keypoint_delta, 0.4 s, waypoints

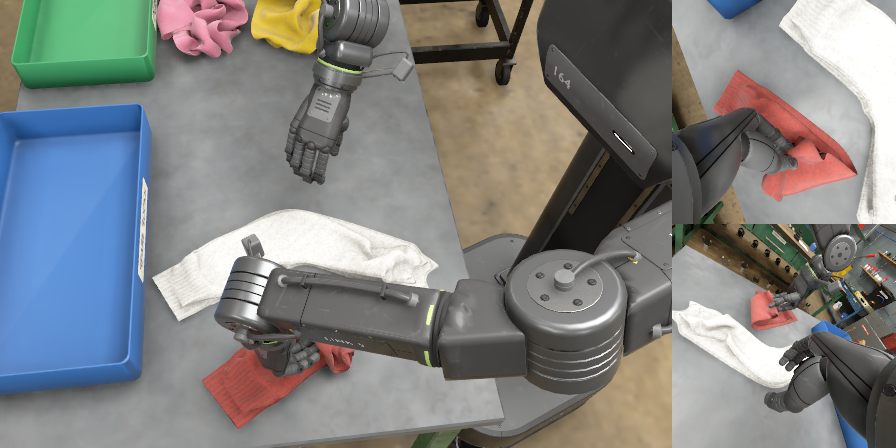R 7 705 536, 0 100 0, -43 0 -90, 40, tips 13 13 104, 17 66 105, 4 66 106, -10 66 102, -23 68 92. L -14 772 310, 64 68 35, 60 -73 33, 2, tips 12 -28 106, 19 -42 106, 4 -44 106, -11 -39 103, -23 -40 92. Base. Camera 1626, 3 85 53, 100 -3 0

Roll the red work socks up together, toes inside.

R500500500501500504498500496t500499500l500500500 L500497497495506501500499504t501495497i499496500m500495499r500491500l498490501
